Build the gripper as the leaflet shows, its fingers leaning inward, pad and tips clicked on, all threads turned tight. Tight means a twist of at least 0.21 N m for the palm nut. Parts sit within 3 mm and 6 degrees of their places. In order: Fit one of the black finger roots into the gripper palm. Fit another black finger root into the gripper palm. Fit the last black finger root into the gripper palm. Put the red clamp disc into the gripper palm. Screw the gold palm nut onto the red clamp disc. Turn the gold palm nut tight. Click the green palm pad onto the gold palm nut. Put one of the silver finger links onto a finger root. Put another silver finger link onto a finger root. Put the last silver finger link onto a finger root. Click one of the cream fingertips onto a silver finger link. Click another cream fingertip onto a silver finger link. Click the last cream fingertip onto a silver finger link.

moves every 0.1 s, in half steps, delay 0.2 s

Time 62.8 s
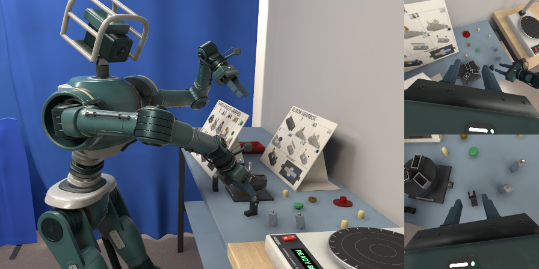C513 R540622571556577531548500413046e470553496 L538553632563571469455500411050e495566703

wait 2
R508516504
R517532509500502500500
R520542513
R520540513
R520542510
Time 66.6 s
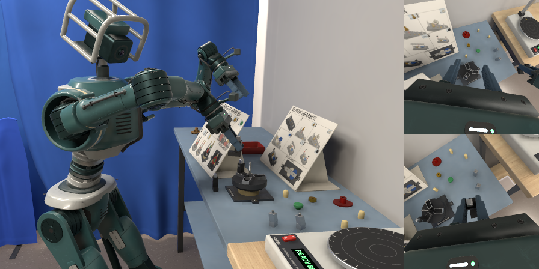C513 R530583564563577488482500402019e468531502 L538553632563570468455500411050e494566703

hold
B501500503
B504499511
B508497523
B512495536
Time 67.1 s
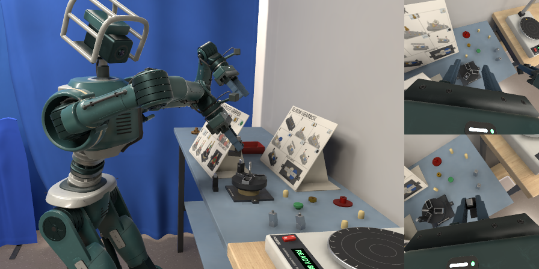C513 R531583565563577489483500402019e468531502 L538553632564570469456500410050e494566704

B516493548
B519492559
B522491567
B525491573
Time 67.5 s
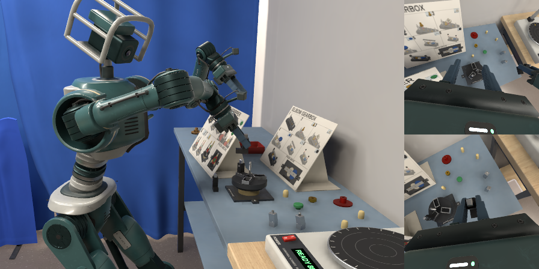C513 R538583575564577496494500400019e481531505 L538553643567570476466500406050e488566708

B526490578
B527490580
B527490580
B526491578
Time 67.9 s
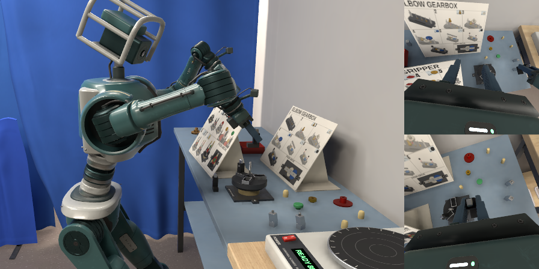C513 R549583597563577509515500401019e507531515 L535553663570570491487500401050e472566715

B525491574
B523491568
B520492560
B516494551
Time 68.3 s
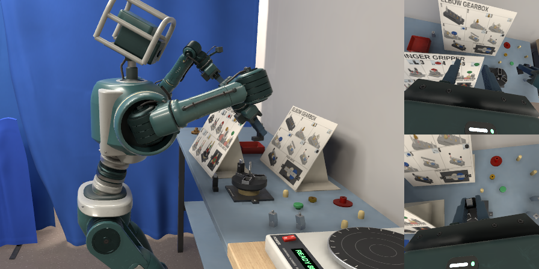C513 R556583621559577523537499407019e533531533 L527553683571570506509500400050e454566720

B512495539
B509496526
B505498514
hold
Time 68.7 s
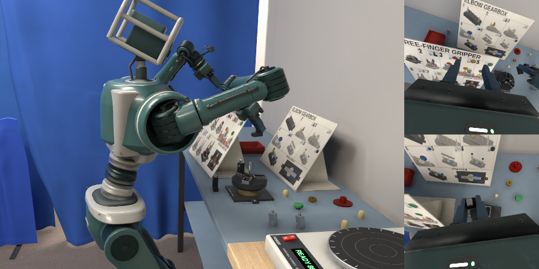C513 R557583636556577531549499413019e548531547 L520553694569570516523500403050e441566720

hold
hold
hold
L500500500
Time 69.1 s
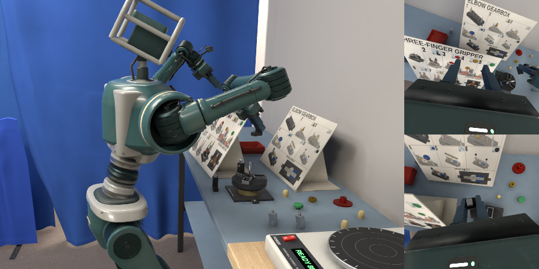C513 R557583638555577532550500414019e550531550 L519553695569570517524500403050e439566720

hold
hold
hold
R500504498500502500500
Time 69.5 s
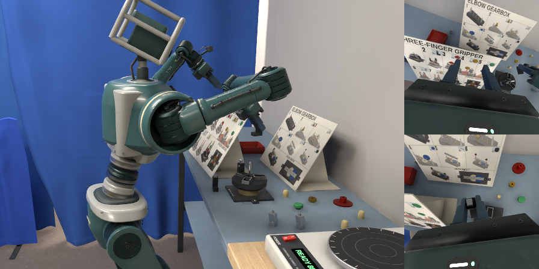C513 R557583638555577532550500414019e550531550 L519553694569570517524500403050e439566720

R498528494500510500500
R497556488500520500500
R497578482500530500500
R497588480500534500500
R497590482500534500500
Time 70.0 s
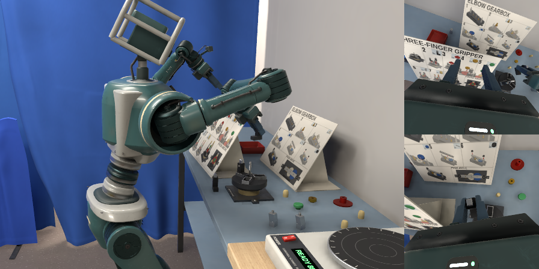C513 R557589637557577528544500410019e550534552 L519553694569570517524500403050e439566720

R497584484500532500500e500540542
R499570490500524500500
R498550496500514500500
R500526498500506500500
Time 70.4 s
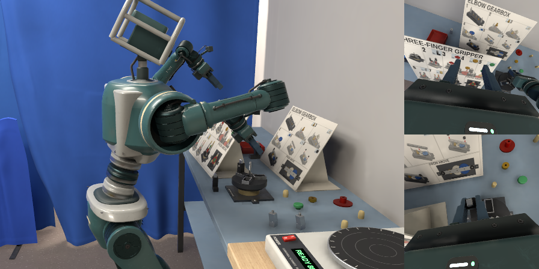C513 R556607633562577513521500402019e551542560 L519553694569571517524500403050e439566720

R500508500
R500500500
hold
hold
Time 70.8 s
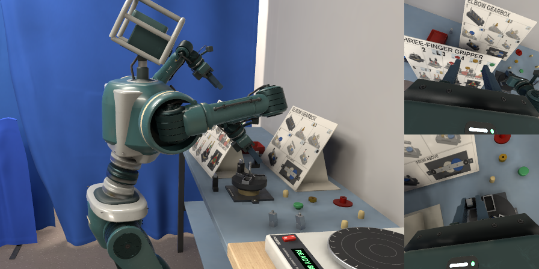C513 R556614632563577509515500401019e551546563 L519553694569570517524500403050e439566720

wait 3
R512498471
R521496445
R523508445
R516520465
R507524484
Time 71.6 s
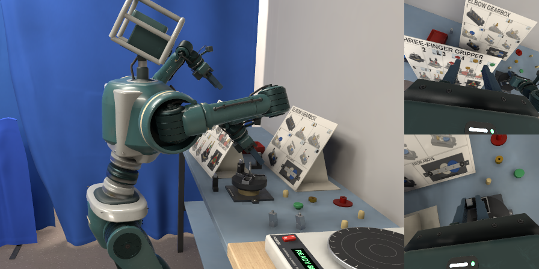C513 R558614627563577510515500401019e553546558 L519553695569570517524500403050e439566720

R502516494
R498512498
R498512500
R500518502e500506506
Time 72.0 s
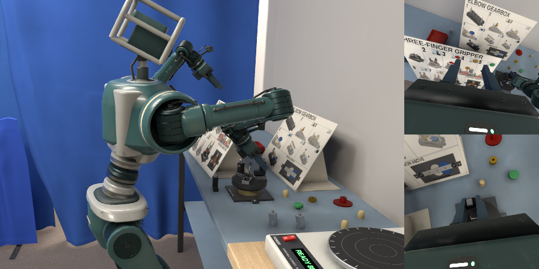C513 R560618622563577509515500401019e554547553 L519553695569571517524500403050e439566720

R500524500e500510508
R500518500e500508506
Re500502502
hold
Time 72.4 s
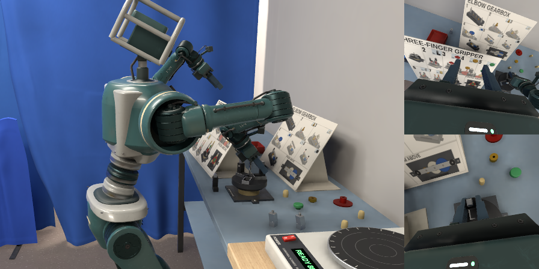C513 R560621622563577509515500401019e554549555 L519553695569571517524500403050e439566720

hold
R500504498500500500510
hold
R500502500
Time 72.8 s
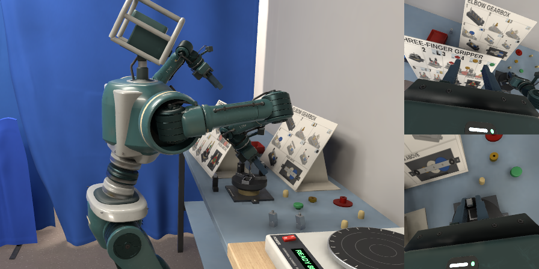C513 R560622622563577510515500401020e554549555 L519553694569570517524500403050e439566720

hold
R500482500
R500448500
R484426503500500502500
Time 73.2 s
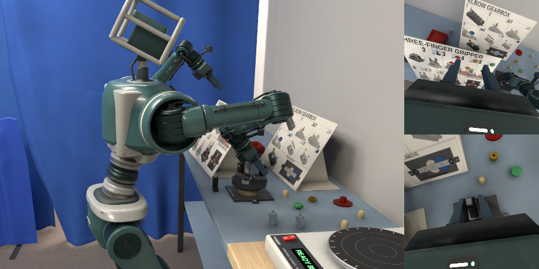C513 R560622622563577509515500401029e554549555 L519553695569571517524500403050e439566720

R451428509500500506500
R419446515500500508517e484464533
R399468518498502508500
R389488518498500508500
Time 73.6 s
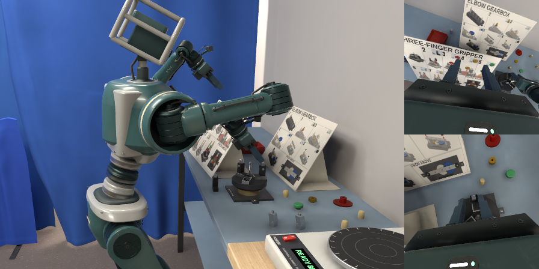C513 R554608623561579510515501401029e553543554 L519553694569570517524500403050e439566720

R387500518497500510500
R391514518499500510500
R393530520499500510500
R407552517497500510500e466528574
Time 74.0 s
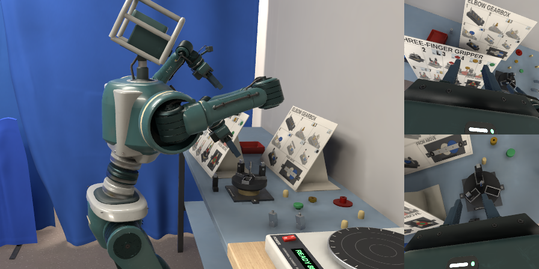C513 R531606627556582508515500401046e548540566 L519553694569571517524500403050e439566720

R433574512498500508500e470538560
R461580508500500506500e484548539
R484568505500500506500
R496544502
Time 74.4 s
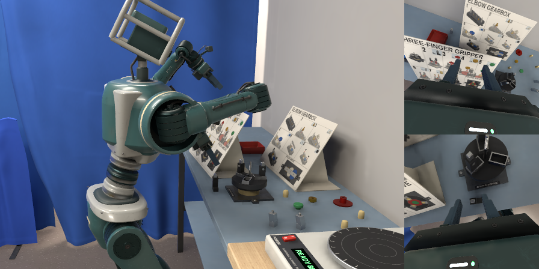C513 R514618630551585507515500401046e542546581 L519553695569571517524500403050e439566720

R500520500
hold
hold
hold
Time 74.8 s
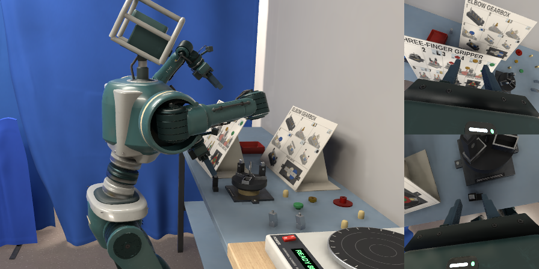C513 R513626630550587507514500401046e541553584 L519553694569570517524500403050e439566720

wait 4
R506516498500508500500
R510532499500514500500
R514544499
R514542501500502500486
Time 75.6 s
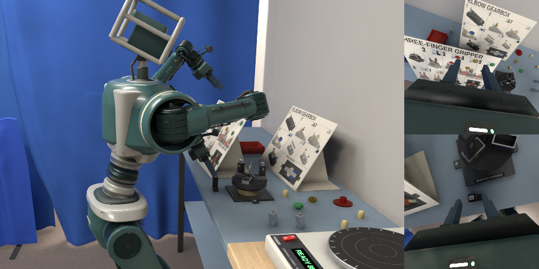C513 R513628630550587505511500401046e541554584 L519553694569570517524500403050e439566720

R512534501
R508522500
hold
hold
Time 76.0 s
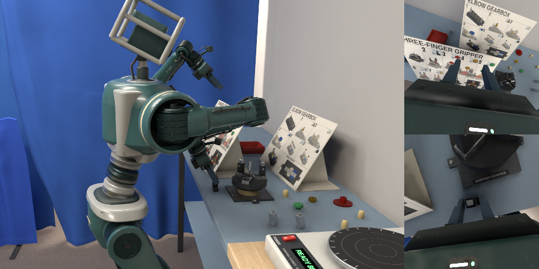C513 R516636630550587504508500400032e541558584 L519553694569571517524500403050e439566720

hold
R500500500500500500468
hold
hold
hold
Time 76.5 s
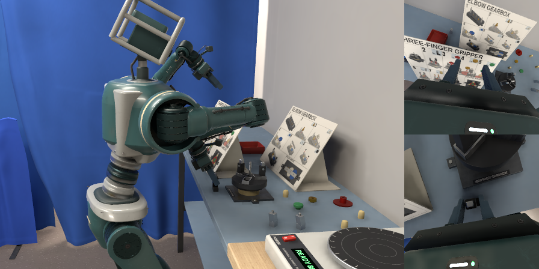C513 R516636630550587504508500400030e542559584 L519553694569570517524500403050e439566720

hold
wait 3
R500464500
R500426500
R500402502500498500500
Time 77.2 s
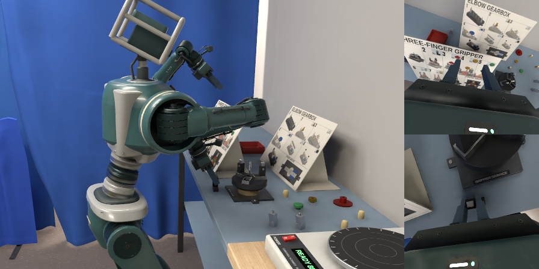C513 R516636630550587504508500400019e542559584 L519553694569570517524500403050e439566720

R500404502500494500500
R502424502500480500500
R502448502500468500500
R502462504500462500500e510466469
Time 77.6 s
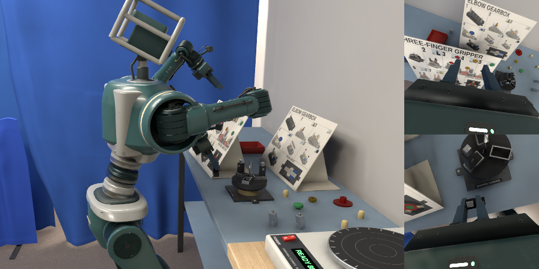C513 R516619630550587505511500401019e543549581 L519553694569570517524500403050e439566720

R502464504500460500500
R502464502500460500500
R504464500500460500500
R504466500500462500500
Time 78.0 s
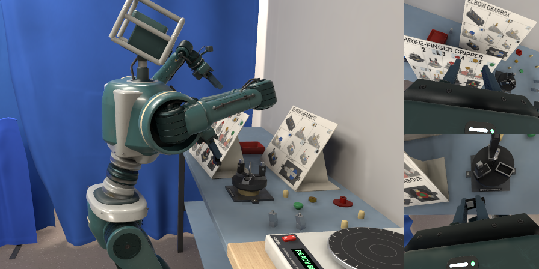C513 R517609631547587518535500407019e545542574 L519553695569570517524500403050e439566720

R506464500500462500500
R506466496500460500500
R510466495500460500500
R512468493500460500500
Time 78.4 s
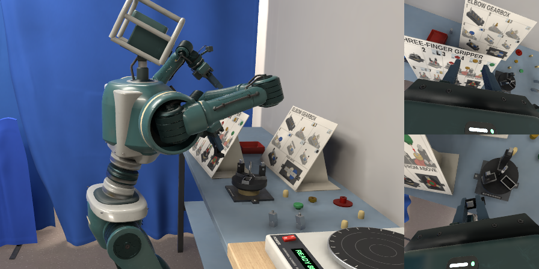C513 R517602631540587530560500420019e549538564 L519553694569570517524500403050e439566720

R512470493500462500500
R515474489500462500500
R519476487500460502500
R521480485500460502500
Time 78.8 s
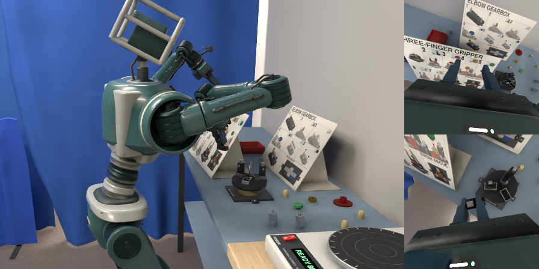C513 R520595630530586540581500441019e552538551 L519553694569570517524500403050e439566720

R523484483500460500500e504510432
R523488481500460500500
R523492481500460500500
R525496479500460500500
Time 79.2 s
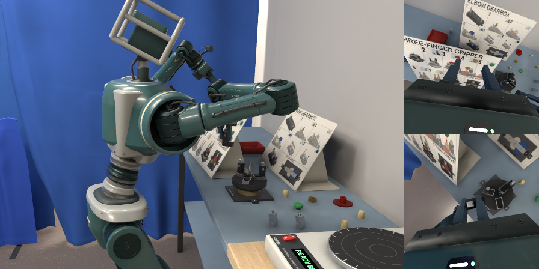C513 R524591627517587547594500466019e554540537 L519553694569570517524500403050e439566720

R525498479500460500500
R525500479500460500500
R525504479500460500500
R523508479500460500500
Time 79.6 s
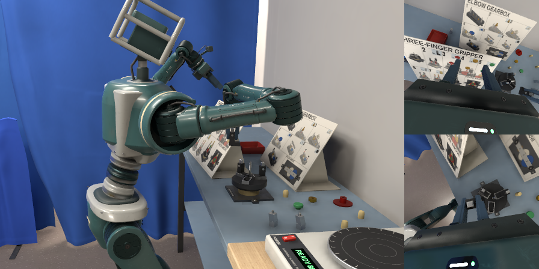C513 R529589622503586550600500494019e554545525 L519553694569570517524500403050e439566720

R523510479500460498500
R521516479500460498500
R521520479500460500500
R519522481500460500500
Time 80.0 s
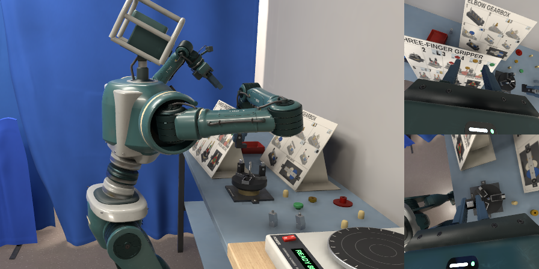C513 R534590618489586549597500523019e553551518 L519553694569570517524500403050e439566720

R517524483500460500500
R513528485500460500500
R511532485500460500500
R507534486500460500500e505518512
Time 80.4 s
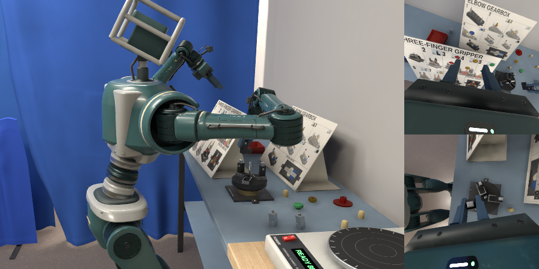C513 R538595614475586544587500549019e553556516 L519553694569570517524500403050e439566720

R507534488500460500500e505514518
R504536492500460500500
R502536492500460500500
R500536492500460498500
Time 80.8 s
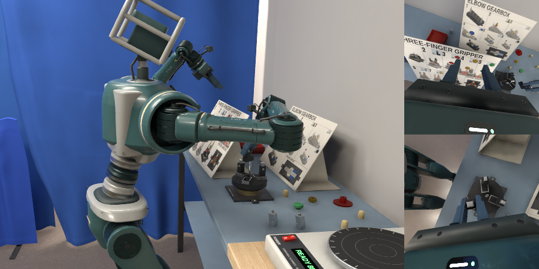C513 R540602611464586535569500572019e554561518 L519553694569570517524500403050e439566720

R500536494500462498500
R500536496500470500500
R500534496500478500500
R498522496500488500500
